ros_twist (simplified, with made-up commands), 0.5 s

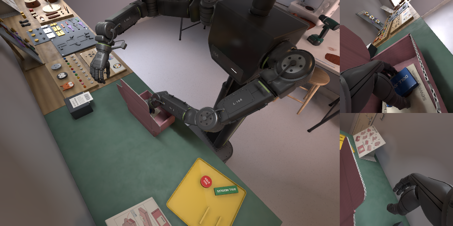R 582 -252 1082, 12 12 -98, 69 70 17, 31, tips 12 17 105, 18 61 105, 4 60 105, -10 61 102, -23 63 91. L 423 -193 804, 0 0 -100, -62 78 0, 69, tips 13 1 105, 18 -78 105, 3 -84 105, -10 -79 102, -23 -78 90. Base. Camera 610 366 1629, -30 -48 -83, -87 48 4

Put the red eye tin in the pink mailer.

right_twist: {linear: {x: 0.000, y: 0.000, z: 0.000}, angular: {x: 0.00, y: 0.00, z: 0.00}}
right_gripper: {position: 0.031}
right_thumb: {thumb_x: 0.000, thumb_y: 0.000, thumb_z: 0.000}
right_index: {index_x: 0.000, index_y: 0.000, index_z: 0.000}
right_middle: {middle_x: 0.000, middle_y: 0.000, middle_z: 0.000}
right_ring: {ring_x: 0.000, ring_y: 0.000, ring_z: 0.000}
right_little: {little_x: 0.000, little_y: 0.000, little_z: 0.000}
left_twist: {linear: {x: -0.002, y: 0.011, z: 0.153}, angular: {x: 0.00, y: 0.00, z: 0.00}}
left_gripper: {position: 0.065}
left_thumb: {thumb_x: 0.000, thumb_y: 0.000, thumb_z: 0.000}
left_index: {index_x: 0.000, index_y: 0.000, index_z: 0.000}
left_middle: {middle_x: 0.000, middle_y: 0.011, middle_z: 0.000}
left_ring: {ring_x: 0.000, ring_y: 0.000, ring_z: 0.000}
left_little: {little_x: 0.000, little_y: 0.000, little_z: 0.000}
cmd_vel: {linear: {x: 0.000, y: 0.000}, angular: {z: 0.000}}
